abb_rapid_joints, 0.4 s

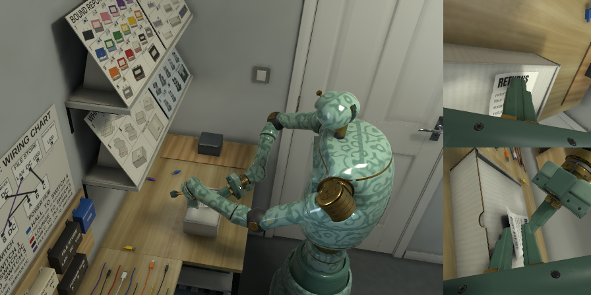R joints 71 34 -110 107 -19 -49 41, 508 -18 104, 73 60 -33, 40 2 92, 14. L joints 55 -5 -18 54 72 -103 55, 599 3 90, 5 -55 -84, 4 -83 55, 0. Torso joints 317. Base. Camera 289 1261 1375, 13 -78 -61, -98 -20 5
T_ROB_R: MoveAbsJ [70.9,34.4,-109.5,107.4,-18.7,-49.2,41.3], vmax, fine, tool0;
T_ROB_R: g_MoveTo 14.2;
T_ROB_L: MoveAbsJ [54.5,-5.4,-18.5,53.6,72.5,-103.2,55.2], vmax, fine, tool0;
T_ROB_L: g_MoveTo 0.0;
Set_torso [316.8];
Set_base [0.0,0.0,0.0];

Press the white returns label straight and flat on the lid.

T_ROB_R: MoveAbsJ [71.3,44.1,-110.7,121.6,-17.4,-54.5,38.0], vmax, fine, tool0;
T_ROB_R: g_MoveTo 50.3;
T_ROB_L: MoveAbsJ [52.6,-5.1,-18.8,58.0,73.1,-106.0,58.5], vmax, fine, tool0;
Set_base [0.1,0.0,0.0];
